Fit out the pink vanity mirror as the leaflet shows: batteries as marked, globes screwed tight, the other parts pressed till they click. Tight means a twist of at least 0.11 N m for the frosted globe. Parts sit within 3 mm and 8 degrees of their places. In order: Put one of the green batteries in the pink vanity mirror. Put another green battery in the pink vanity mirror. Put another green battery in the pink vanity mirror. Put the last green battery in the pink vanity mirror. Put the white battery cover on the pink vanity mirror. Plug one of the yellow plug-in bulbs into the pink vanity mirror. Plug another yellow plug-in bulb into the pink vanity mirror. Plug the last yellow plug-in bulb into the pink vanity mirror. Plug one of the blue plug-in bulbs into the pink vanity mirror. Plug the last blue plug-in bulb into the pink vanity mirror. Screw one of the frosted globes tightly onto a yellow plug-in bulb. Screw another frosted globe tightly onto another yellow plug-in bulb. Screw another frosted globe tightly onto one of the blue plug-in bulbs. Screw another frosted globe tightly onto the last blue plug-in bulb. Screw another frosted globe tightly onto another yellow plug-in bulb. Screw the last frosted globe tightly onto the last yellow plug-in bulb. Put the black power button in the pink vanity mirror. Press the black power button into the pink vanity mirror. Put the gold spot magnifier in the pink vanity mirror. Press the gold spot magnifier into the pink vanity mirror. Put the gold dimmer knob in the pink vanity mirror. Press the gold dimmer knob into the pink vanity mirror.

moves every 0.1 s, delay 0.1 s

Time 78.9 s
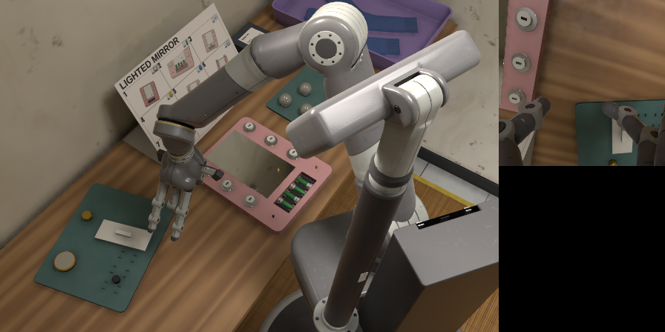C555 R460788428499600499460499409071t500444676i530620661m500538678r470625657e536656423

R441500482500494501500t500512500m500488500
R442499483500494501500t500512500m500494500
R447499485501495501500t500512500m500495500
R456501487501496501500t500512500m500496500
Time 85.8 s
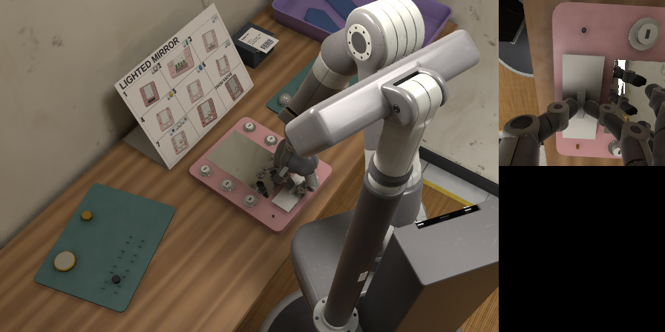C555 R533805448503600501422502562006t500483675i530596676m500512678r470595676e557646416

R500507500
R499507500
R500509500
R500511500
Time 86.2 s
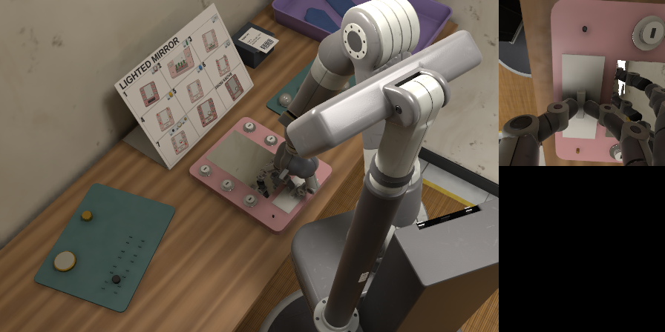C555 R534807448503600501421502562006t500483675i530596676m500512677r470595676e555647418

R499512500
R499514500
hold
hold
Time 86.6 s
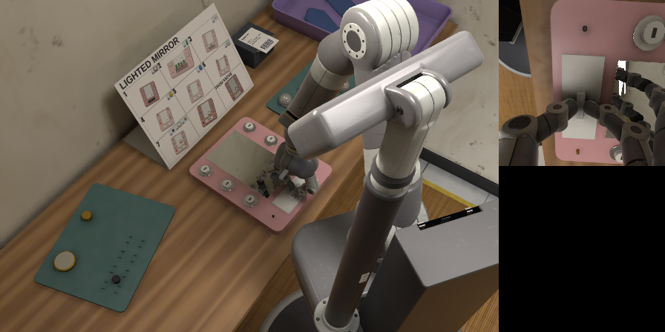C555 R534808448503600501421502562006t500482674i530596676m500512677r470595676e555647418

R500510500
R500507500
R500504499
R500502499
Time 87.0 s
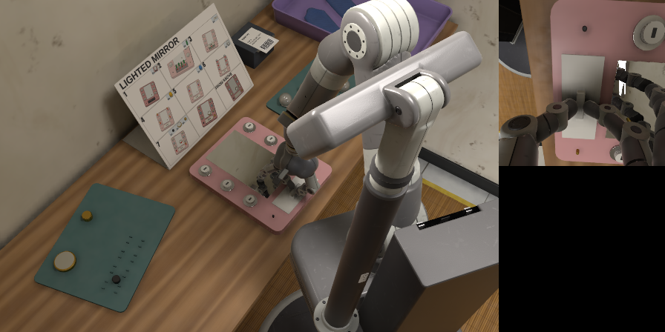C555 R534808448503600500421502562006t500482674i530596676m500512677r470595676e556647418

R500501500
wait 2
Rt500504499m500493498
R500501500t500500499m500499500
Rt500498500m500501500
Rt500497500m500503500
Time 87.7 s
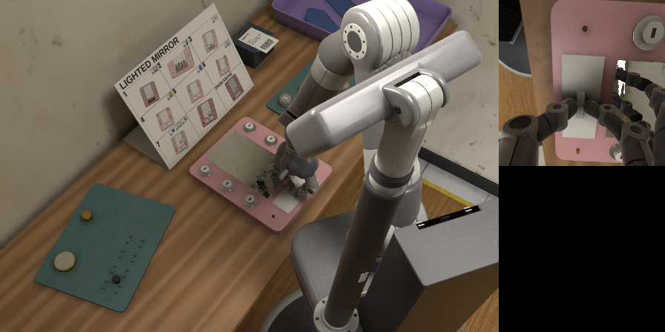C555 R534807448503600501421501562008t500481675i530596676m500512677r470595676e556647417

Rt500496500m500504500
Rt500496500m500505500
Rt500496500m500505500
R500500500t500496500
R500497500t500496501m500504501
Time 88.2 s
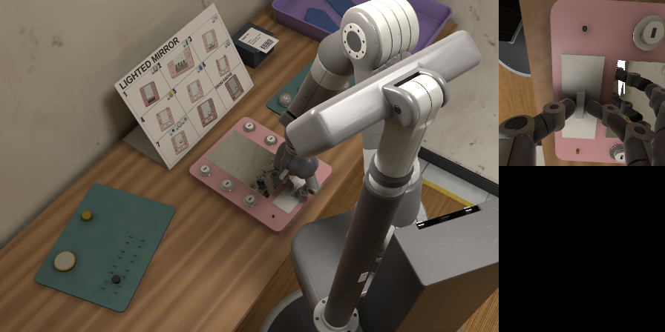C555 R534807448503600501421501562015t500478674i530596676m500517677r470595676e556647418

R500494500t500498501m500502501
R500491500t500501501i500513493m500503501r500513493
R500488501i500517490r500517491
R502480507t500501500i500522486r500517490
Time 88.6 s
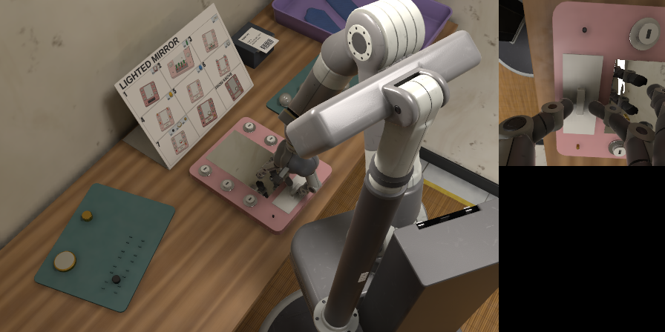C555 R534804448503600501421501562020t500476675i530602673m500520678r470601673e557646415

R506472514i500516489r500515490
R510465527i500512491r500513490
R514462539i500507494r500510492
R518461550499501500500r500507495
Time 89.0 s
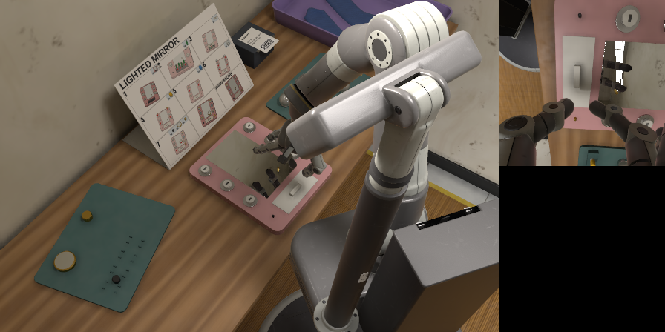C555 R537791457502600502421501562021t500477675i530622660m500521678r470620661e564642407

R521461557
R523464561499500501500i500503497
R523469562
R523478561
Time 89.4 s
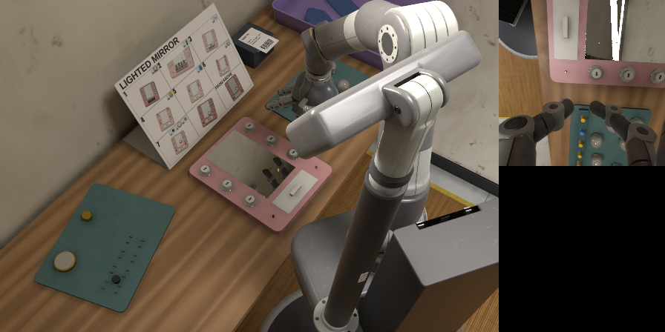C555 R546774482501600500422500562021t500477675i530622659m500521678r470625657e568642407

R522486560
R520494554500500500500
R517499544
R512501531
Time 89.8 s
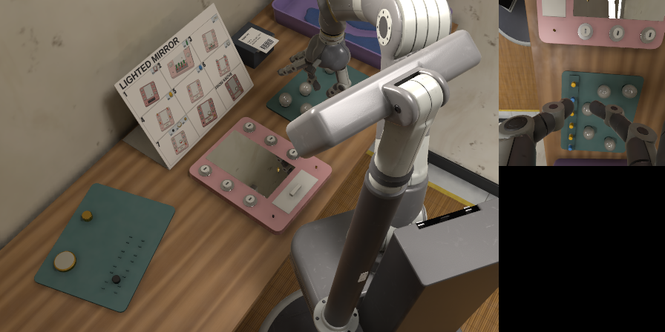C555 R555769506500600499422501562021t500477675i530622659m500521678r470625657e570647422

R507500519
R503500509
hold
hold
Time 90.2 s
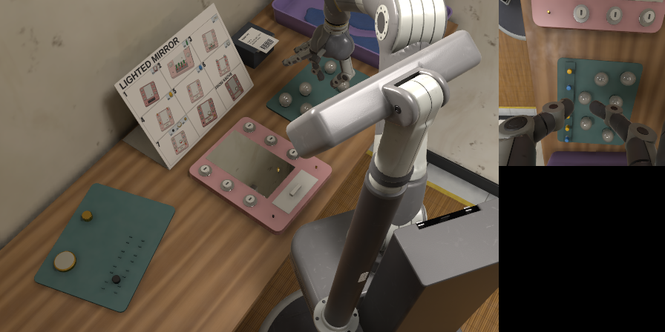C555 R557769514501600500422501562021t500477675i530622659m500521678r470625657e571651429

hold
R501500498501498501500
R501500497501494501500
R502500495500490501500
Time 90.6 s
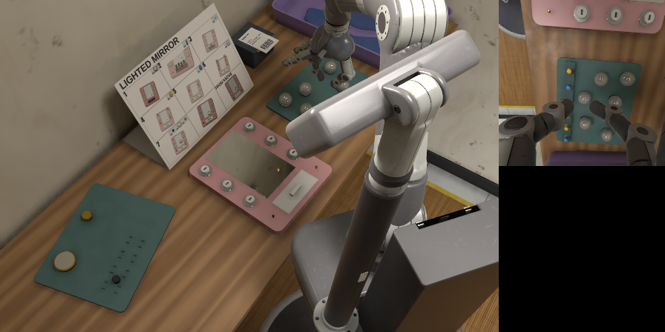C555 R558769513500600501420499560021t500477675i530622659m500521678r470625657e572651428

R503501493500486501500
R505506491501481502500
R506513490501478502500
R506523490501477502500
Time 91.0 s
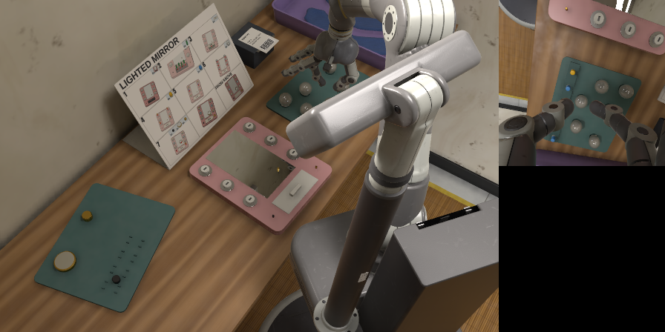C555 R559771510497600501408497538021t500477675i530622659m500521678r470625657e574650426

R505533490501478502500
R505537491500480502500
R504536492500483502500
R503527495500489501500
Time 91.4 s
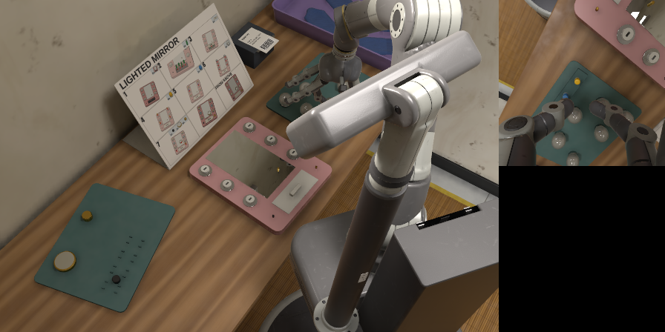C555 R561787505494600500400494504021t500477675i530622659m500521678r470625657e579653432

R502517496500493500500
R501508498
hold
hold
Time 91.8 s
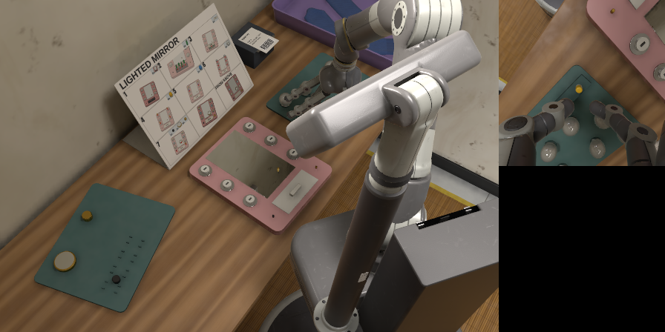C555 R562792504494600500400494497021t500477675i530622659m500521678r470625657e580655434

hold
R500507500
R500515500
R500525500
R501532500501500500500
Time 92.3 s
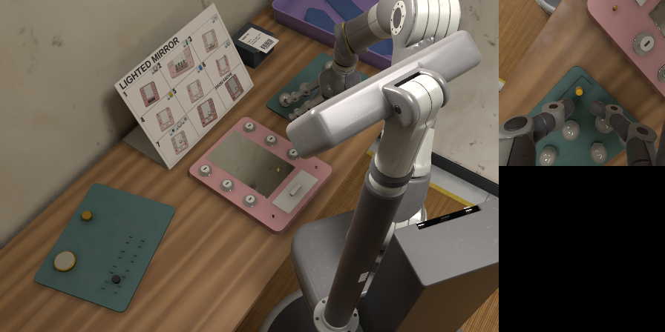C555 R562796504494600500400494497021t500477675i530622659m500521678r470625657e580656436

R501528500
R500519500t500503500i500502498m500496500
R499512500t500504500m500495500
R500509500
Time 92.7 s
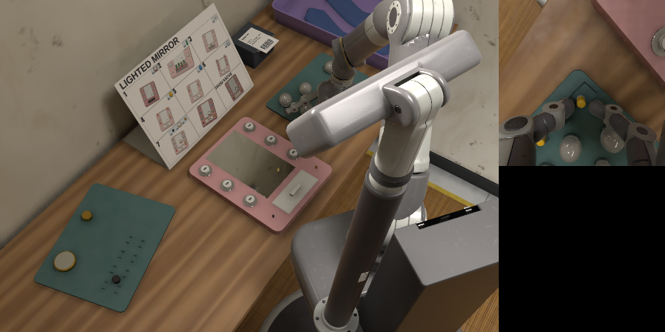C555 R562807504494600500400494498018t500478675i530622659m500519678r470625657e581661443

R500504500t500504500m500495500
R500501500t500504500m500495500
Rm500495500
Rt500503499m500494497
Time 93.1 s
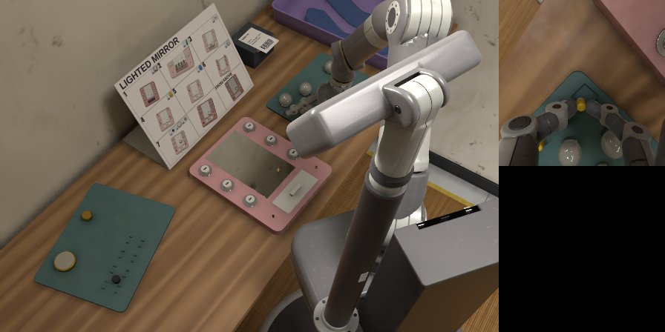C555 R562809504494600500400494497010t500481676i530621660m500515678r470625657e581663444

Rt500511495i500499500m500481491r500495504
Rt500520491i500496503m500470483r500493506
Rt500522490i500493505m500467482r500493506
R500497500t500522490i500494504m500467482r500492506
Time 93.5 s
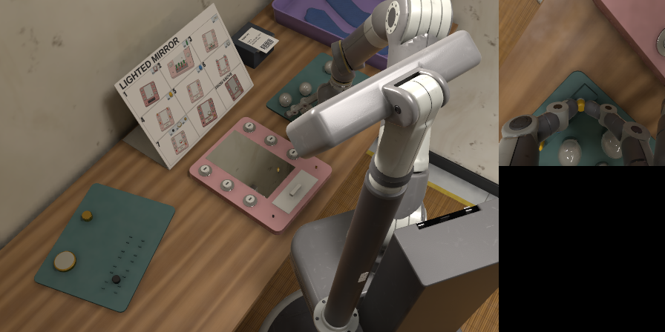C555 R562809505494600500400494497006t500483675i530615665m500513677r470620661e581663444

R500491500t500521490i500496502r500492506
R500477499i500499500r500492506
R499463500r500492505
R494457500i500504498r500492505
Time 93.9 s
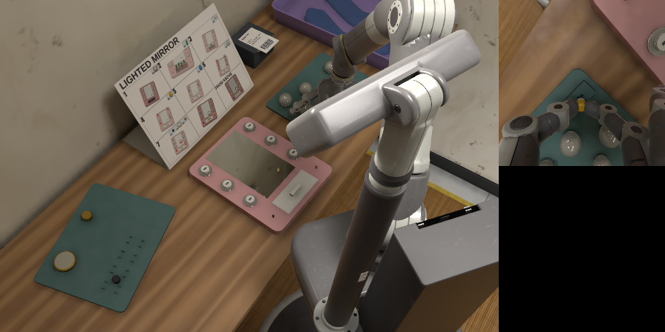C555 R562802504494600501400494497006t500483675i530604673m500513677r470611668e581660441

R487460500r500493504
R475476501r500492504
R464492501499499500500
R454500501i500499500r500494503
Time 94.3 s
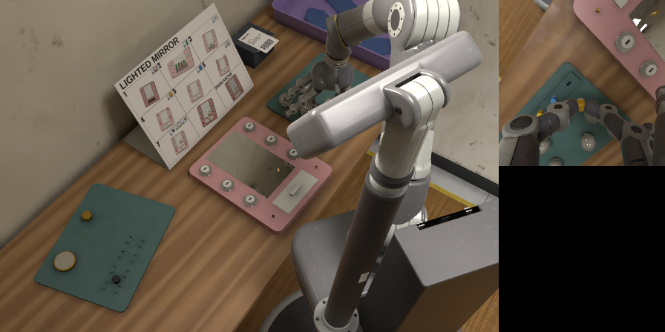C555 R554788504494600501400494497006t500483675i530608670m500513677r470601673e578653432

R448501501r500495502
R445500501i500497501r500495502
R445500502500499501500i500495503r500497501
R445500501i500494503
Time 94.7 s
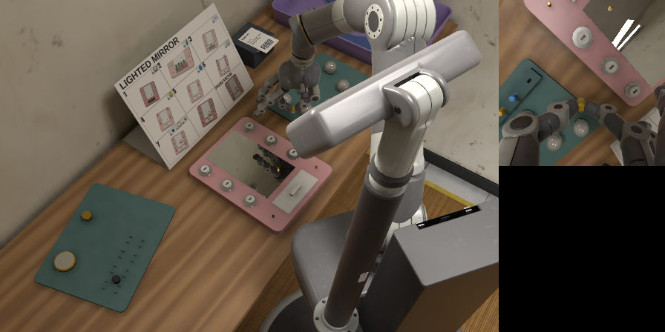C555 R531788505494600500400494496006t500483675i530605671m500513677r470595676e569656436

R447500501501499500500i500494503
R452500500
R460500500i500496502
R473503501
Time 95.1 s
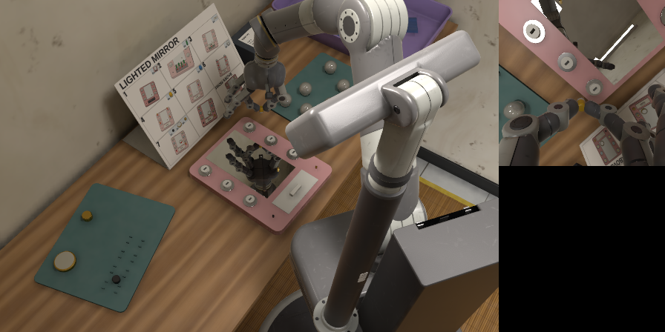C555 R509788505494600500400494495006t500483675i530599675m500513677r470595676e558660439

R483506501
R492505500
hold
hold
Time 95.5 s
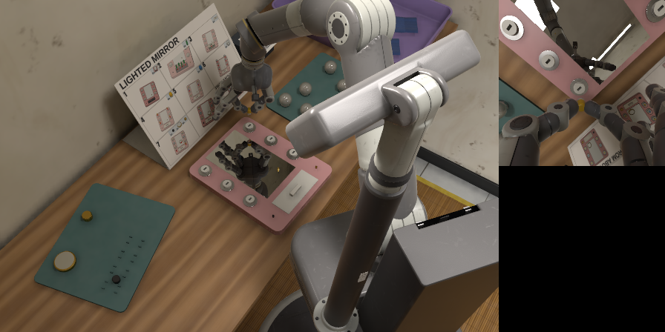C555 R502790505494600500400494495006t500483675i530596676m500513677r470595676e554662441

hold
hold
R500506500
R500512501500499501500
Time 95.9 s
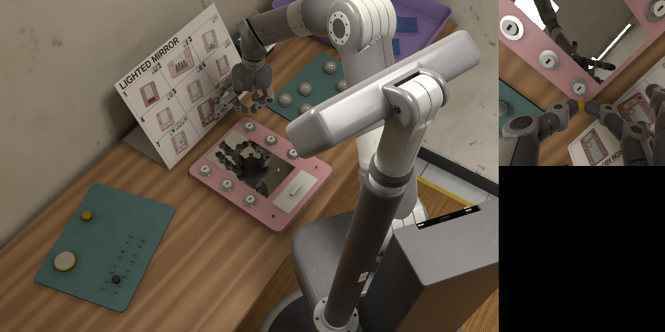C555 R502790505494600501400494495006t500483675i530596676m500513677r470595676e554662441

R500521501
R500525501
R500521500
R500514500500500501500
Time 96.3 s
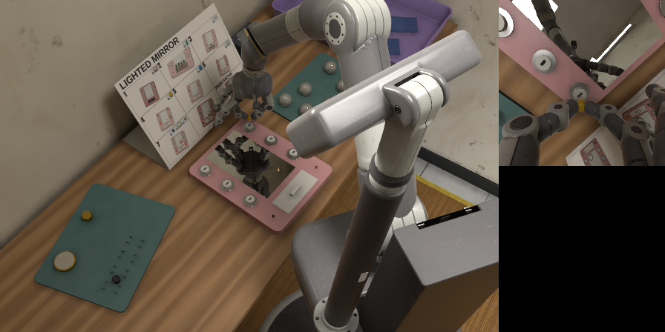C555 R502800506493600500400493494006t500483675i530596676m500513677r470595676e553666445

R500509499
R500507500
R500506500
R500505500
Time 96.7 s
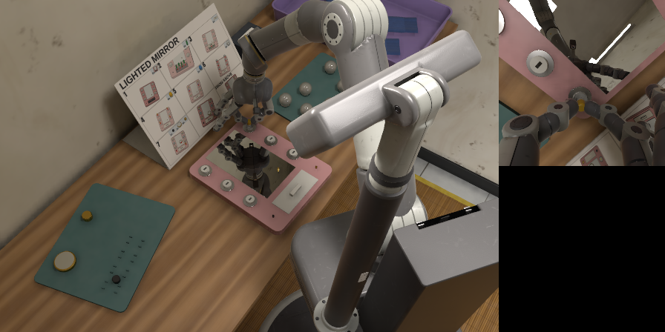C555 R502804506492600500400492494006t500483675i530596676m500513677r470595676e552668447

R500505500
R500507500
R500510500
R500512500
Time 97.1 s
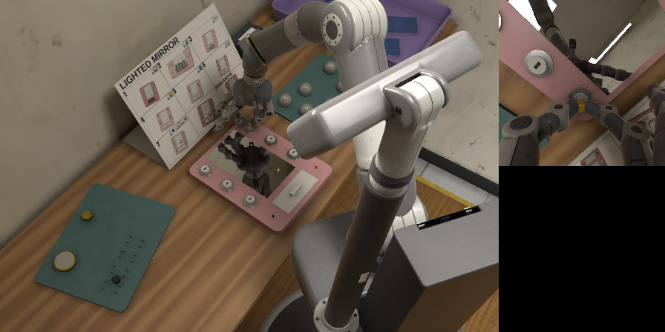C555 R502805506492600500400492494006t500484674i530596676m500513677r470595676e552669448

R500514499
R500515499
hold
hold
R500510499
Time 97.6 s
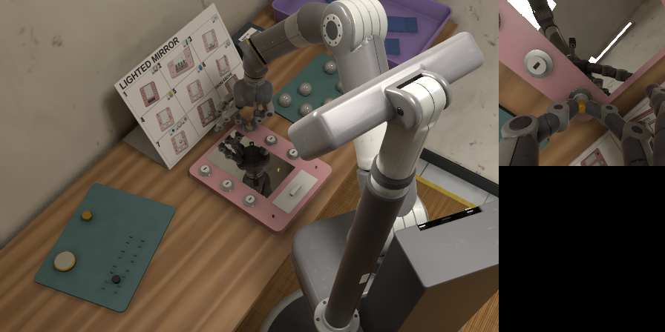C555 R502806506492600501400492494006t500484674i530596676m500513677r470595676e552670449

R500506499
R500503499
R500500500
R500500500
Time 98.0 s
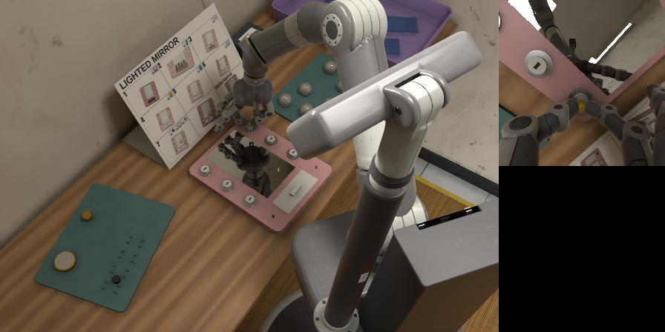C555 R502805506492600500400492494006t500484674i530596676m500513677r470595676e552669448

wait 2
Rt500511496i500499500m500482493
R500500500t500501500i500499500m500499500
Rt500499500i500501500m500501500
Rt500497500i500501500m500502500
Rt500496499m500503499
hold
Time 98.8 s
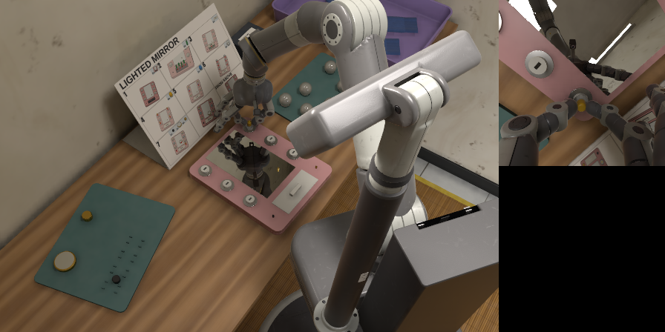C555 R502805506492600500400492494011t500482675i530597676m500515678r470595676e552669448

hold
R500497500t500499501i500511494m500503501r500512494
R500492500t500499501i500519488m500503501r500517491
R500480500t500498501i500520487m500503501r500517490
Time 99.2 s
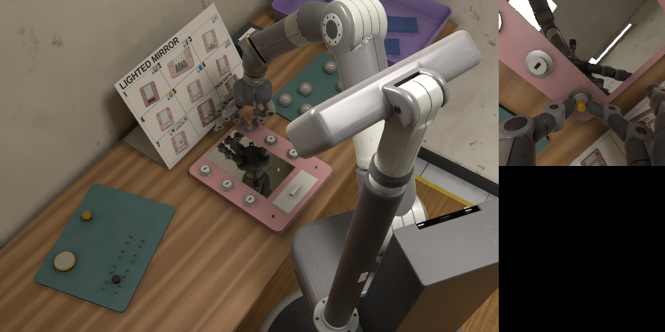C555 R502805506492600500400492494016t500479674i530598675m500518677r470597675e552669448

R501470500t500498501i500515489r500516489
R507466501500499499500i500511491m500502500r500514490
R514468504499497499500i500508494r500510492
R526480507499495500500m500501500r500506495
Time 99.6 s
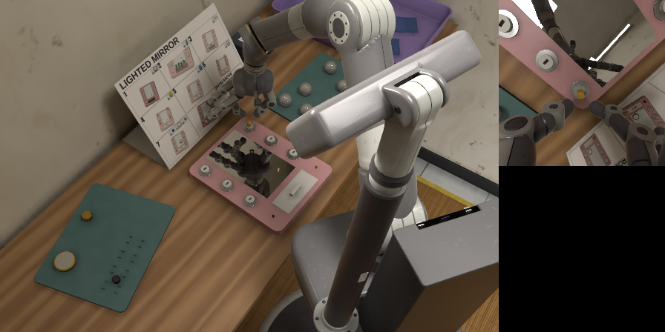C555 R503793506493600500400493494020t500477675i530619661m500521678r470618662e555663443

R537494509500493500500
R548501511500491499500r500505496
R555501513499489499500
R558500514499489500500r500504497
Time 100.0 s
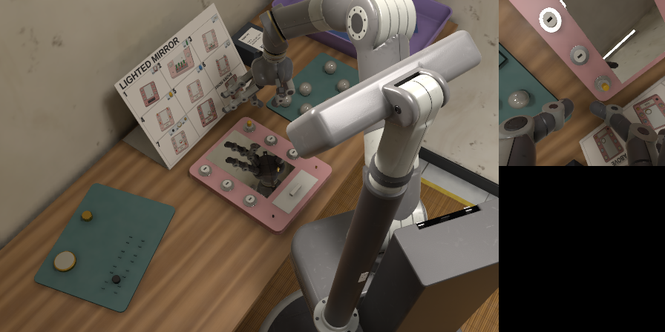C555 R519788510493600500402493483021t500477676i530624657m500521678r470622660e564660441

R558500514500489500500r500501499
R558500514500489499500
R558500514500489499500
R558501514500489499500
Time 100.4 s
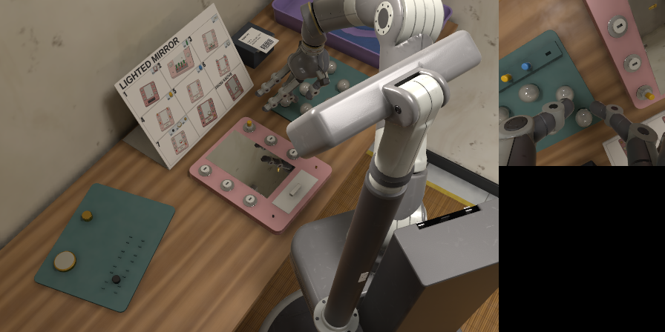C555 R544788516493600498406493466022t500477676i530624657m500521678r470624658e577661442

R557501513500489499500r500502498
R550500512500490499500
R541501509500492499500
R529507507500495499500
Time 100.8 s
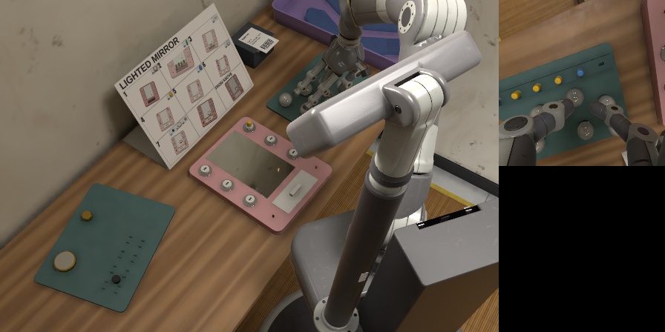C555 R569788522495600497413494451022t500477676i530624657m500521678r470623659e588663444

R518512505500497499500
R508509502
hold
R500499499501500500500
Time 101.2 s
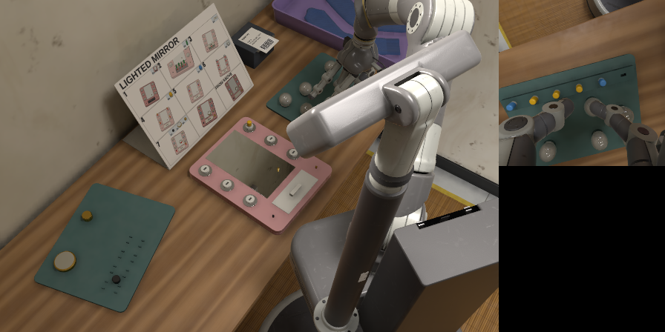C555 R578792524495600496416494446022t500477676i530624657m500521678r470623659e592666446

hold
hold
R500507501
R500516501
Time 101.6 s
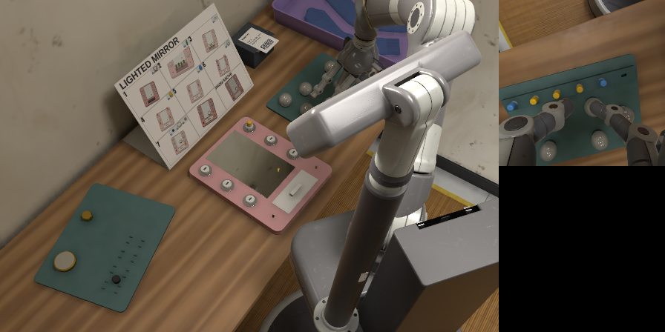C555 R578792524495600497416494446022t500477676i530624657m500521678r470623659e592667446

R500526500
R500532500
R500528500500500501500
R500520500t500504500m500497500r500502498
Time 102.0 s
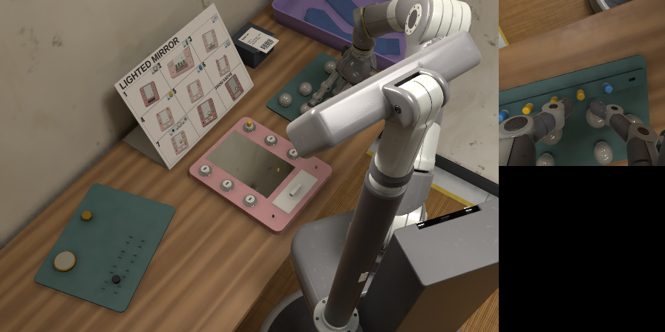C555 R578802524495600497416494446022t500477676i530624657m500521678r470623659e593671450

R500513500m500496500
R499508499t500504500m500496500
R500504500t500504500m500496500
R500501500t500504500m500496500
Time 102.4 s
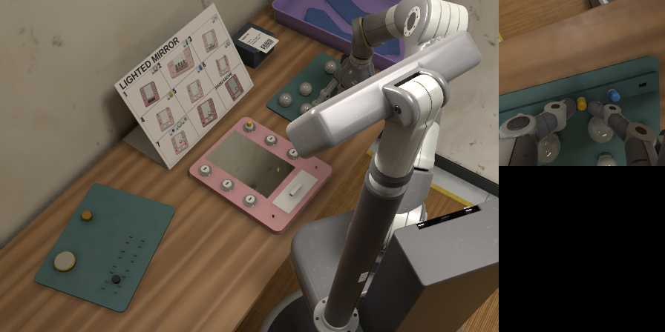C555 R578809524494600497416493446015t500480676i530624657m500518678r470622659e594675453

Rt500504500m500496500
Rt500499500m500499500
Rt500507497i500499501m500487495r500501499
Rt500516493i500495504m500475488r500497502
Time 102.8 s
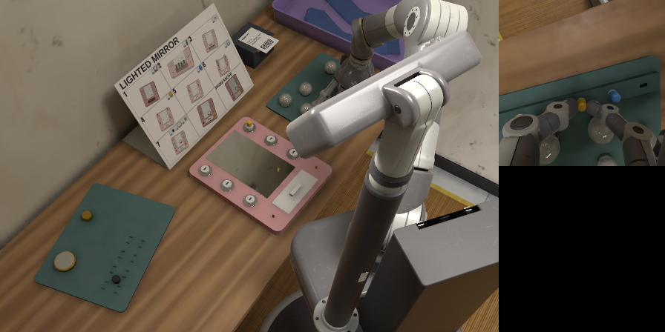C555 R578809524494600497416494446011t500482676i530624657m500516678r470622659e594675453

Rt500523489i500492507m500467482r500494505
Ri500492506r500492506
R500497500t500520491i500492506m500471485r500494504
R500492500t500514494i500492506m500478490r500494504
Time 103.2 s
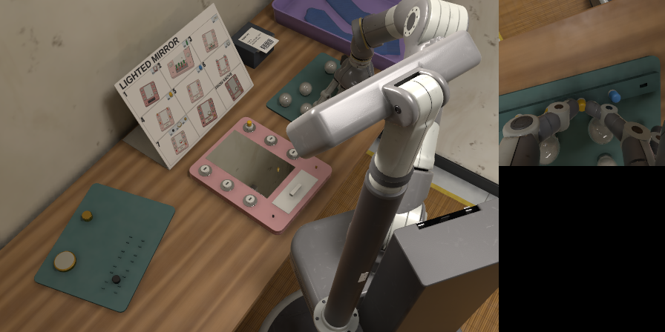C555 R578809524494600497416494446006t500484675i530616664m500514677r470612668e594675453

R500477500t500509497i500492505m500485494r500497502
R499463499i500492505r500501499
R494455496t500511496i500492505m500483493
R488459493i500492505
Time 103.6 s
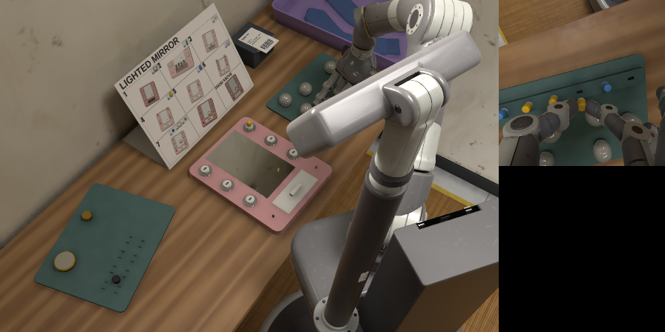C555 R577797524494600497416494446007t500483675i530607671m500514677r470603673e593670449

R476475488t500514494m500480491r500505497
R465492481t500516493i500497502m500477489
R455500476t500515494i500499500m500478490
R448500472499499500500t500510496m500485494r500502499
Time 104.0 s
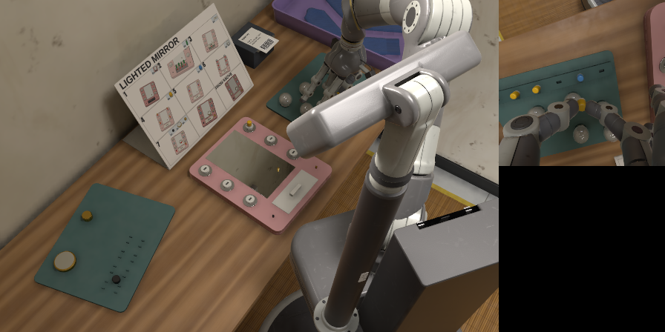C555 R565788517495600497416494446007t500484675i530600675m500514677r470606672e588662442

R445500470t500512495m500482492r500501499
R445500471t500514494i500498501m500478490
R446500471t500516493i500497501m500474488
R446500471t500519491m500471485r500498501
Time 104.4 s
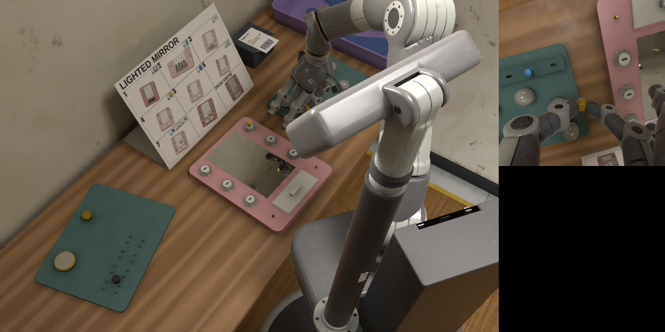C555 R541788504495600497417494445007t500484675i530599675m500514678r470607671e578657437

R445500471500499500500t500521490i500497501m500468483r500496502
R445500471t500522490i500498501m500467482
R446500470r500496502
R446499471r500496502
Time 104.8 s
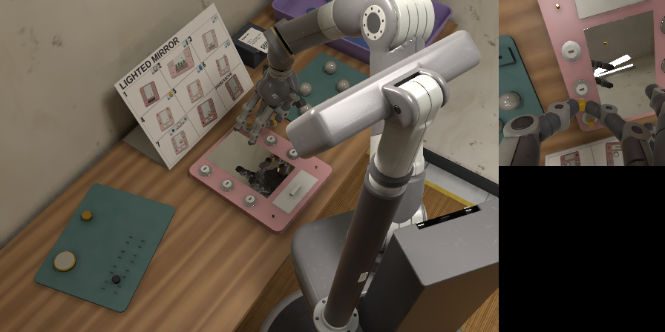C555 R517788491495600497417494444006t500484675i530595676m500514677r470603673e567655434

R446499471
R446500471t500521490r500496502
R446500470
R447500471500499501500
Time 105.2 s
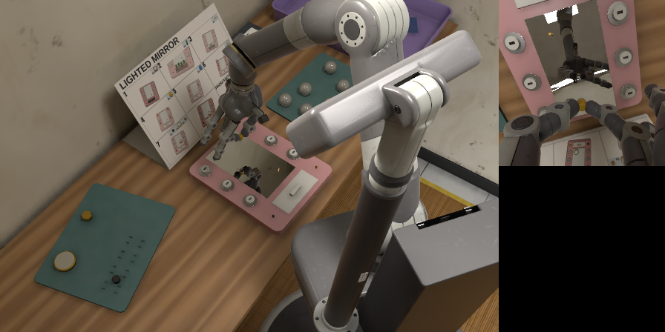C555 R493788478495600497417494444006t500484675i530595676m500514677r470599675e556655433

R453500474r500497501
R461500479
R473504485
R483506491r500498500
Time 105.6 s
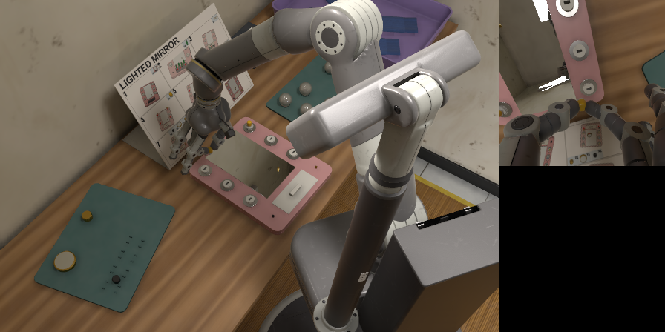C555 R474788467495600497418494444006t500484675i530595676m500514677r470596676e545657431

R492504496t500519491i500499500m500470484r500498501
Rt500513494i500497501m500478489r500497501
R500500500t500509497i500497501m500485494r500497501
Ri500499500r500499501
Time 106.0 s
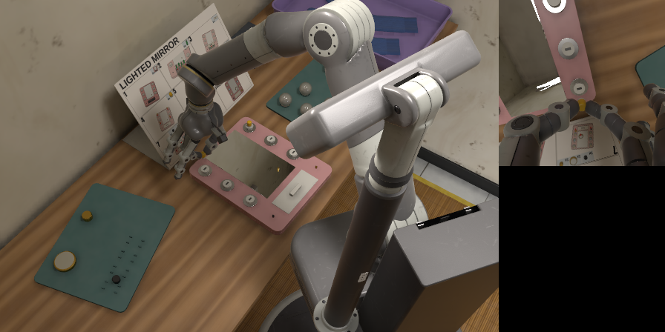C555 R471790465495600497418494444006t500484675i530593677m500514678r470593677e542659432

R500501500i500501500r500501500
R501506501
R501512501500500501500
R500520501
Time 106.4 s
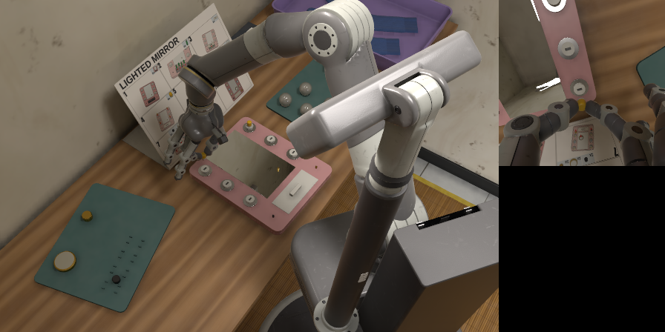C555 R471792466494600496418493444007t500483676i530594677m500514678r470593677e542660433

R500525501500500501500
R500522500500500501500
R501514500t500511495i500501499m500483492r500501499
R501508500t500510496i500500499m500485493
